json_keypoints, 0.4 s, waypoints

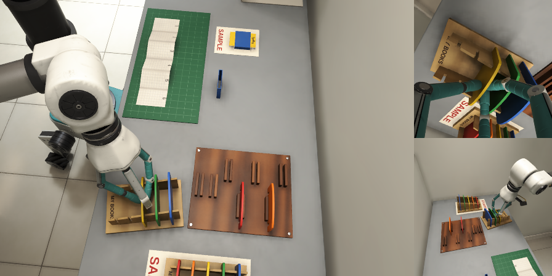R 483 -384 62, 25 -19 -95, 90 41 15, 3, tips 0 -8 197, 6 6 199, -5 6 200. Base. Camera 649 -512 698, -13 42 -90, 94 33 2
{"arm": {"points": [453.6, -362.1, 175.8, 472.8, -389.2, 59.9, 493.5, -379.7, 63.4], "thumb": [0.0, -8.4, 197.5], "index": [5.6, 5.6, 199.1], "middle": [-4.9, 5.8, 199.9]}, "base": [0.0, 0.0, 0.000]}

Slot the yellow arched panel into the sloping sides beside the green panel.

{"arm": {"points": [455.3, -361.3, 178.0, 473.1, -388.8, 61.9, 496.1, -378.3, 65.7], "thumb": [0.0, -9.8, 196.5], "index": [6.8, 5.7, 197.9], "middle": [-6.1, 5.9, 198.8]}, "base": [0.0, 0.1, 0.000]}
